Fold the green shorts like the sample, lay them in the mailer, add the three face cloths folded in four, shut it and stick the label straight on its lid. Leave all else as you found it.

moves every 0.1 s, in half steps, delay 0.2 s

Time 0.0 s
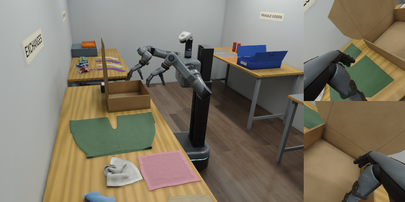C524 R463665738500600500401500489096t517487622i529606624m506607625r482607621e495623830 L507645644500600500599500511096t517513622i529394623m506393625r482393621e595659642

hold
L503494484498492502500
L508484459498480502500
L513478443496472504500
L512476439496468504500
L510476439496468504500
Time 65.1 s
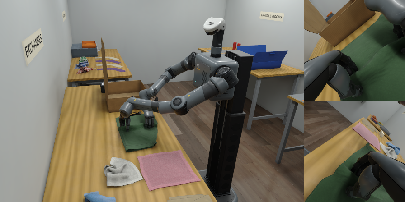C524 R497711612500600500522500402035t516517624i525569625m506569625r486561621e539641704 L456710601500600501529501404037t516483624i526429625m506429625r486438621e539640543

Rt500507500i500495500m500495500r500495500 Lt500493500i499507500m500505500r500505500
Rt500507500i499494500m500495500r500495500 Lt500493500i499507500m500505500r500505500
Rt500507500i499494500m500495500r500495500 Lt500492500i499508499m500505500r500505500
Rt501508500i499493500m500495500r500494500 Lt500492500i499509499m500505500r500506500
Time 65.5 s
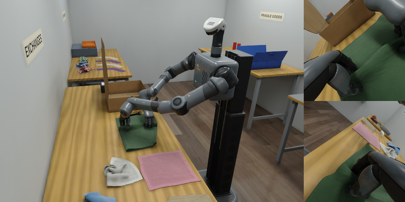C524 R497711612500600500522500402026t516521624i525563625m506563625r487555621e539641704 L456710601500600501529501404027t516478624i525434626m506435625r487444621e539640543

Rt501508500i499493500m500495500r501494500 Lt501492499i499508499m500505500r501506500
Rt501509499i499492499m500495500 Lt501497499i499507499m500505500r500505499
Rt501504499i499491499m500494500 Li499508499m500505500
Ri499492498m500494499 Li500502500m500505500
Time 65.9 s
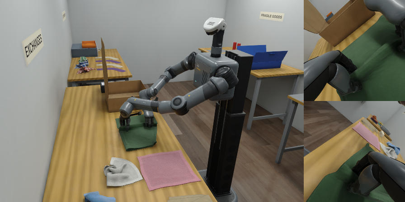C524 R497710612500600500522500402015t516526624i524557626m506558625r487549622e539641704 L456710601500600500529500404017t516475624i525441625m506441625r487451621e539640543

Ri500495499m500494500 Li500501499m500506500
Ri500498499m500494500 Lm500506500r500501500
Rm500496499 Lm500504500
Rt502517496i499491496m500496497 Lt501484497i499509498m500504498r500499500
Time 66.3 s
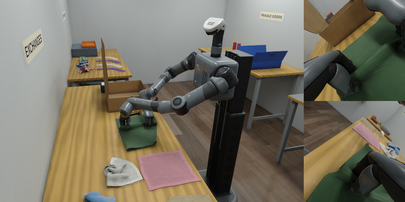C524 R497710612500600500522500402011t516525624i524552625m506553626r487548622e539641704 L456710601500600501529501404015t517476624i524443625m506445625r487452621e539640543

Rt503530490i499483493m500493495 Lt503471491i499516494m500507495
Rt505538484i498478490m500490494 Lt504463485i498521491m500510494
Lt504466485m500510495r500502500
Rt505534486 Lt504467486
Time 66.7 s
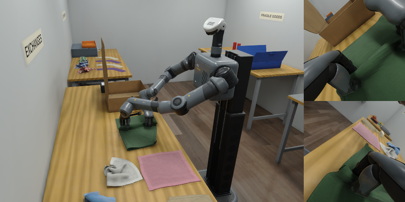C524 R497711612500600500522500402004t516531623i524549624m506552624r487548622e539641704 L456710601500600500529500404006t517469623i524446624m506447624r487450621e539640543

Ri498480490m500489495 Lt504467486i498520491m500511495
Rt505534486i498479490m500488495 Li498521491
R500508502t505535485 L500510496t504466485m500512494
R500500502i498478489m500487494 L500500496i498522490m500512495
R500490502t505536484 L499488494t504465485
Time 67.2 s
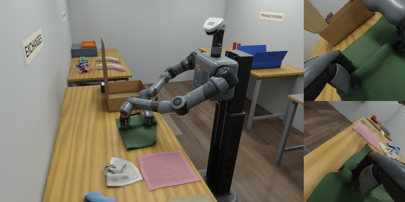C524 R497710612500600500522500402003t516531623i524549624m506552625r487548622e539641704 L457710601500600500529500404005t517469623i524447625m506447624r487451622e539640543

R500484500 L500480496m500513495
R502478500t505537484m500487493 L500474498t504465485i498523490m500513494
R502476500 L500472498t504464484
R500478500 L500472500i498523489m500513493
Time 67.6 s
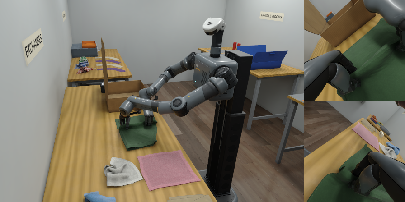C524 R497707612500600500522500402003t516531623i524549624m506551625r487548622e539639705 L456706601500600500529500404004t517468623i524447625m506449625r487451622e539640539

R500478500 L500472500t504463484i498524489e495488486
R500478502 L498470500
R502478502 L500462500
R502476500 L500450500t505461483i498523489m500514494
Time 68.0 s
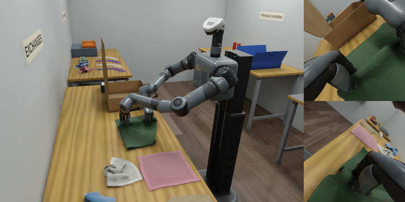C524 R497702613500600500522500402003t515531623i524549624m506552625r487548622e538637706 L456700601500600500529500404004t517470624i524449625m506449625r487451622e539638536

R502460500 L498446498
R502446500 L498446500m500514493
R502438500 L498446498t505460482
R500436500 L498444498
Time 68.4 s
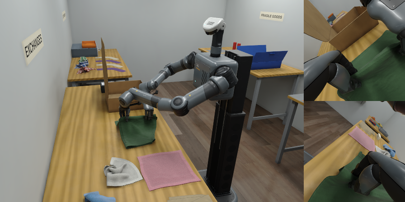C524 R497694612500600500522500402003t515531623i524549624m506552625r487548622e538634708 L456689601500600500529500404004t517470624i524449625m506450626r487451622e538635533

R502438500 L498444500
R502438502 L498444500
R500436500 L498446498
R500438500 L498444500
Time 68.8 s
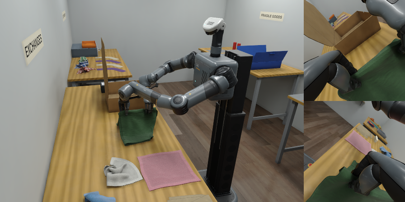C524 R497680612500600500522500402003t515531623i524549624m506552625r487549622e536628710 L456677601500600500529500404004t517470624i524449625m506450626r487451622e536632531

R502438500 L498446498
R502440502 L498448498
R502464502 L500468498
R502488500 L500488500
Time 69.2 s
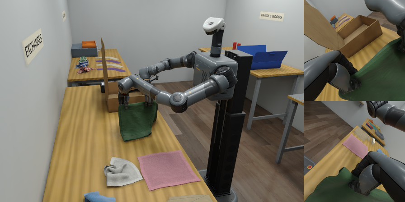C524 R497666613500600500522500402003t515531623i524549624m506552625r487549622e534623711 L456666601501600500529500404004t517470624i524449625m506450626r487451622e535628529

hold
hold
hold
hold
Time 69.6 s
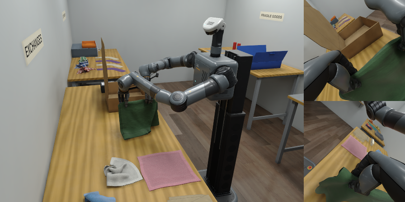C524 R497664613500600500522500402003t515531623i524549624m506552625r487549622e534622711 L456665601501600500529500404004t517470624i524449625m506450626r487451622e535627529

hold
hold
hold
hold
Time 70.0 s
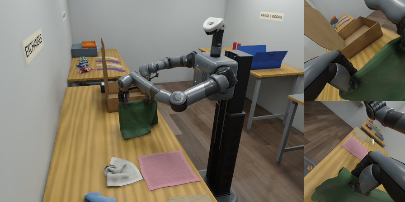C524 R497664613500600500522500402003t515531623i524549624m506552625r487549622e534622711 L456665601501600500529500404004t517470624i524449625m506450626r487451622e535627529

hold
hold
hold
hold
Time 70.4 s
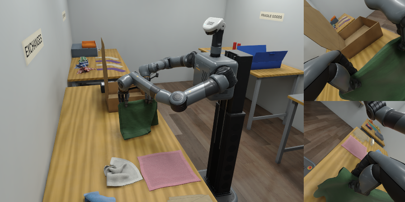C524 R497664613500600500522500402003t515531623i524549624m506552625r487549622e534622711 L456665601501600500529500404004t517470624i524449625m506450626r487451622e535627529

hold
hold
hold
hold
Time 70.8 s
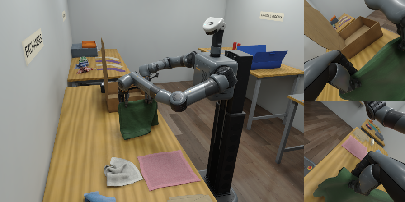C524 R497664613500600500522500402003t515531623i524549624m506552625r487549622e534622711 L456665601501600500529500404004t517470624i524449625m506450626r487451622e535627529

hold
hold
hold
hold
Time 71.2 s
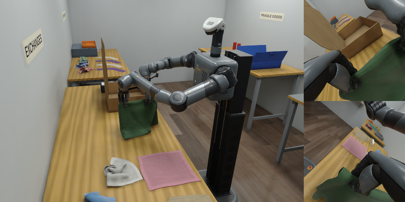C524 R497664613500600500522500402003t515531623i524549624m506552626r487549622e534622711 L456665601501600500529500404004t517470624i524449625m506450626r487451622e535627529

hold
hold
R500498500e498492502 L500496498e498490496
R500490500e498484502 L498488498e498484496
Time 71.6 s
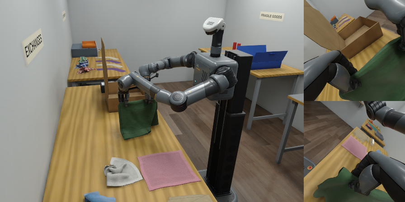C524 R497664613500600500522500402003t515531623i524549624m506552626r487549622e534622711 L456665601501600500529500404004t517470624i524449625m506450626r487451622e535627529

R500480500e500478500 L498478498e498476500
R502470500e500470500 L500470500e500468500
R502462500e500462500 L500460500e500462500
R502454500e500458500 L500452500e498458500
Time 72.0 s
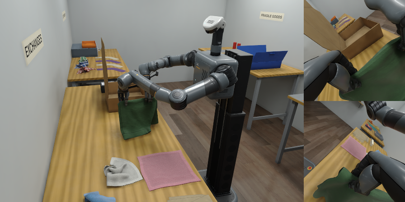C524 R497660612500600500522500402003t515531623i524549624m506552626r487549622e534618711 L456660601501600500529500404004t517470624i524449625m506450626r487451622e534622529

R500452502e500456502 L500450498e498456500
R500456502e500456502 L500454498e500458500
R502458500e500458500 L498458498e500458500
R502460500e500460500 L498458498e500458500
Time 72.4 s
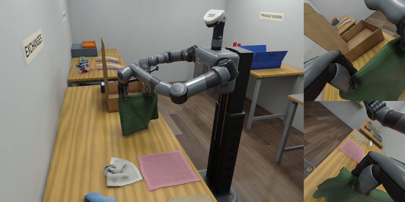C524 R497650613500600500522500402003t515531623i524549624m506552626r487549622e534608711 L456650601501600500529500404004t517470624i524449625m506450626r487451622e534613529

R502462500e500462500 L500462498e500460500
R502462500e500460500 L500460498e500460500
R502462500e500460500 L500462498e500460502
R502460500e500458500 L500460498e500458502
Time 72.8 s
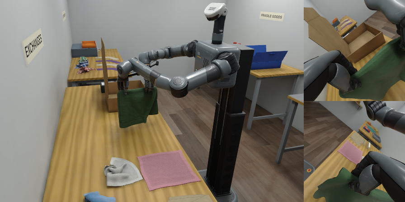C524 R497641613500600500522500402003t515531623i524549624m506552626r487549622e534599711 L456641601501600500529500404004t517470624i524449625m506450626r487451622e534604529

R502454500e500456500 L500454498e500456500
R500456500e500458500 L498456500e498456500
R500460500e500460500 L498458498e498458500
R502464500e500462500 L500462498e500462500
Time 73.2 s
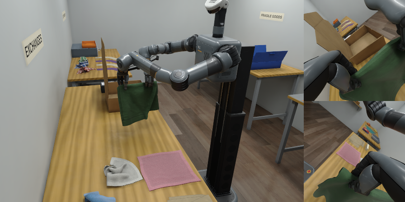C524 R497631613500600500522500402003t515531623i524549624m506552626r487549622e534590711 L456631601501600500529500404004t517470624i524449625m506450626r487451622e534594529

R502462500e500462500 L500462498e500462500
R502462500e500462500 L500462498e500462500
R502462500e500462500 L500460498e500460502
R502458500e500458500 L500458498e500458502
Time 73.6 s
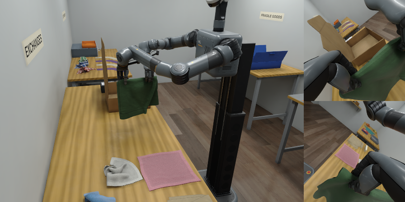C524 R497623613500600500522500402003t515531623i524549624m506552626r487549622e534581711 L456623601501600500529500404004t517470624i524449625m506450626r487451622e534586529

R500458500e500456500 L498458498e500456500
R500460500e500458500 L498458498e500458500
R502462500e500460500 L500460498e500460500
R502466500e502462500 L500468500e500462500
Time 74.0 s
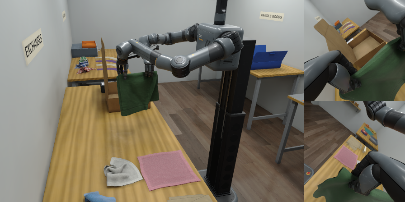C524 R497614613500600500522500402003t515531623i524549624m506552626r487549622e534572711 L456614601501600500529500404004t517470624i524449625m506450626r487451622e534576529

R502476500e502470500 L500478498e500468502
R502488500e502484500 L500488498
hold
hold
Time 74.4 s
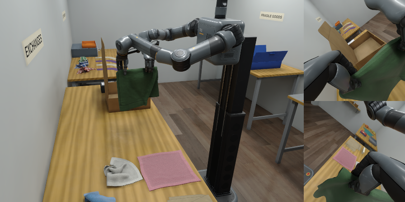C524 R497608612500600500522500402003t515531623i524549624m506552626r487549622e534566711 L456608601501600500529500404004t517470624i524449625m506450626r487451622e535570529

hold
hold
hold
hold
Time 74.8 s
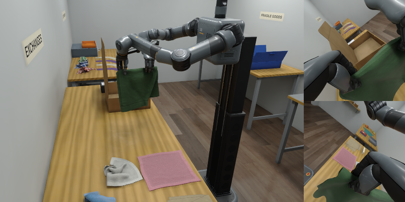C524 R497608612500600500522500402003t515531623i524549624m506552626r487549622e534566711 L456609601501600500529500404004t517470624i524449625m506450626r487451622e535570529

hold
hold
hold
hold
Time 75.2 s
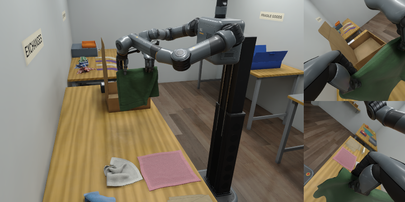C524 R497608612500600500522500402003t515531623i524549624m506552626r487549622e534566711 L456609601501600500529500404004t517470624i524449625m506450626r487451622e535570529

hold
R502500498 L500498496 B500500498
R502500498500498500500 L499498494 B500500496
R500500498 L499498494 B500500495
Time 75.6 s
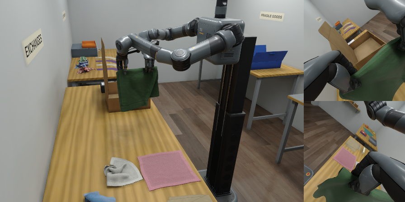C524 R497608612500600500522500402003t515531623i524549624m506552626r487549622e534566711 L456609601501600500529500404004t517470624i524449625m506450626r487451622e535570529

R500500496 L499498494 B500500493
R501500494 L499498490500498500500 B500500492
R501498490500498500500 L499498486 B500500490
R501498488500496500500 L501498484500496502500 B500500490
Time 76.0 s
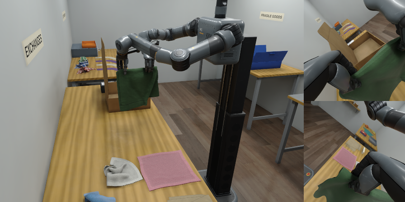C524 R497608614500600500521500402002t515531623i524549624m506552626r487549622e535566712 L456609602501600500528500404004t517470624i524449625m506450626r487451622e533570529

R501500486 L500498480 B500500489
R503500484500496500500 L500500476500496500500 B500500488
R502498482500496500500 L502500474498496500500 B500500486
R500500480500496500500 L501498472498496500500 B500500485
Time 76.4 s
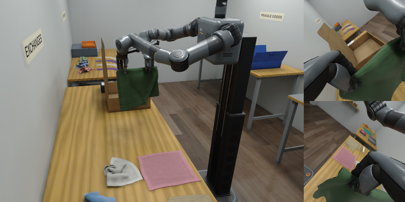C524 R497608614500600500520500402002t515531623i524549624m506552626r487549622e536568712 L456608603501600500527500404004t517470624i524449625m506450626r487451622e532571529

R500500480500494500500 L499498470500494500500 B500500484
R500498478500494500500 L499498468500494500500 B500500483
R500498474500494500500 L501498466500494500500 B500500482
R499500472500494502500 L500498462500492500500 B500500481
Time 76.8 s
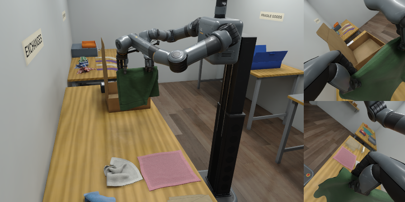C524 R497608615501600500520500402002t515531623i524549624m506552626r487549622e538569711 L456608605501600500526500403003t517470624i524449625m506450626r487451622e530572528

R501500472500492502500 L502500460500492500500 B500500480
R501498470500492500500 L502500458500492500500 B500500479
R501500468500492500500 L502498456500492502500 B500500479
R499500468500492500500 L502498456500492500500 B500500478
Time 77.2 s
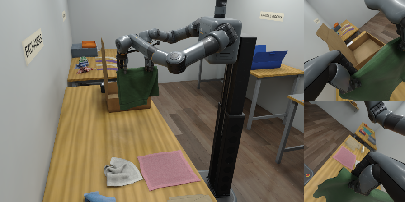C524 R497608616500600500519500402002t515531623i524549624m506552626r487549622e540571711 L456608606501600500526500403003t517470624i524449625m506450626r487451622e528574526

R499500466500492500500 L500498454498492500500 B500500478
R499498466500492500500 L500500452498492500500 B500500477
R499498466500492500500 L501500450500492500500 B500500477
R501500464500490502500 L501500450500490500500 B500500476
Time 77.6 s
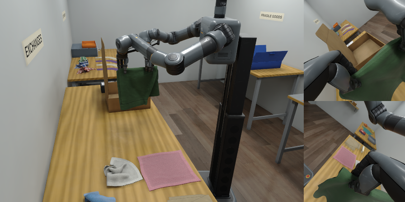C524 R497608616501600500519500402002t515531623i524549624m506552626r487549622e541573710 L456608606500600500525500403003t517470624i524449625m506450626r487451622e526575525

R500500462500490502500 L501498450500490500500 B500500476
R500498462500492500500 L501498448500492500500 B500500476
R498498462500492500500 L501498448500492500500 B500500476
R498500462500490500500 L501498446498490500500 B500500475
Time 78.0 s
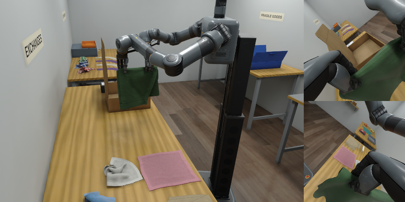C524 R497608617500600500518500402002t515531623i524549624m506552626r487549622e543574708 L456608607501600500525500403003t517470624i524449625m506450626r487451622e524576523

R500500462500490500500 L501500446498490500500 B500500475
R500498462500490500500 L501498448500490500500e522494460 B500500475
R498500462500490500500 L503498445500490500500 B500500476
R498500460500490502500 L503498445500490500500 B500500477
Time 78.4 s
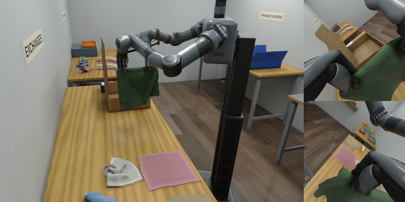C524 R497608617501600500518500402002t515531623i524549624m506552626r487549622e546574706 L456608607501600500525500403003t517470624i524449625m506450626r487451622e522575522

R500498460500490502500 L501500446500490500500 B500500477
R500498462500490500500 L501500448500490500500 B500500477
R499500464500492500500 L501498450500492500500 B500500477
R499500464500492500500 L502498452498492500500 B500500478
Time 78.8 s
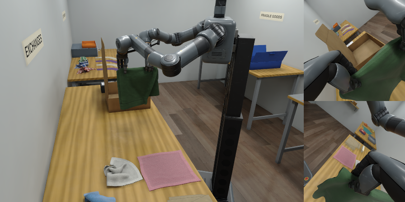C524 R497608617500600500519500402002t515531623i524549624m506552626r487549622e547574704 L456609606501600500525500403003t517470624i524449625m506450626r487451622e521575519

R499498466500490500500 L502498452498492500500 B500500479
R499498466500490500500 L502498452500492500500 B500500479
R501498466500492502500 L502498454500490500500 B500500480
R501500466500492502500 L502500456500492500500 B500500481
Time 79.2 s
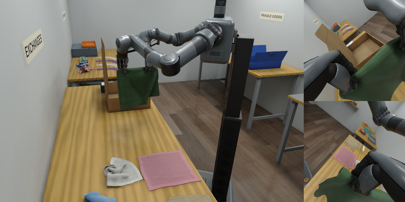C524 R497608616501600500519500402002t515531623i524549624m506552626r487549622e549574702 L456608606501600500525500403003t517470624i524449625m506450626r487451622e520573518

R499500468500492500500 L502500458500492500500 B500500482
R499500470500492500500 L502498460500492500500 B500500483
R499498472500494500500 L500498462500494500500 B500500484
R500498474500494500500 L501498464498494500500 B500500485
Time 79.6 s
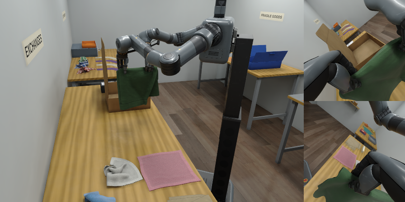C524 R497608616500600500520500402002t515531623i524549624m506552626r487549622e551573700 L456609605501600500526500403004t517470624i524449625m506450626r487451622e520572516

R502498476500494500500 L503498466498494500500 B500500486
R502498478500494500500 L503498468500494500500 B500500487
R500500478500494500500 L501498470500494500500 B500500489
R500500480500496502500 L501498472 B500500490
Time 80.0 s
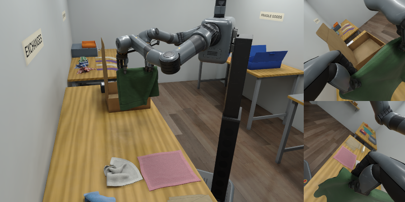C524 R497608615501600500520500402002t515531623i524549624m506552626r487549622e552573698 L456608604501600500527500404004t517470624i524449625m506450626r487451622e520570515

R500498482500496502500 L502500476500496500500 B500500491
R501498484500496500500 L502500480500496500500 B500500492
R501500486500496500500 L502500482500496500500 B500500494
R501498488 L501498484 B500500496
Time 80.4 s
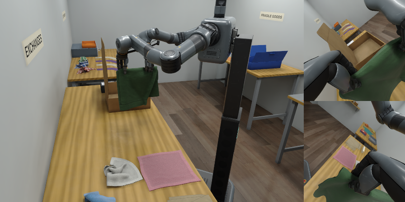C524 R497608614500600500520500402002t515531623i524549624m506552626r487549622e552572696 L456609603501600500527500404004t517470624i524449625m506450626r487451622e521569514

R501498492500498500500 L501498486500498500500 B500500497
R501498492 L501498490
R501498494500498500500 L501498492498498500500
R502498496 L501498494
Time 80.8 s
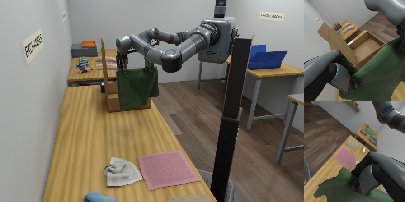C524 R497608613500600500521500402002t515531623i524549624m506552626r487549622e552572695 L456608601501600501528500404004t517470624i524449625m506450626r487451622e521568513

L500498496
R502498498 L500500496
hold
hold
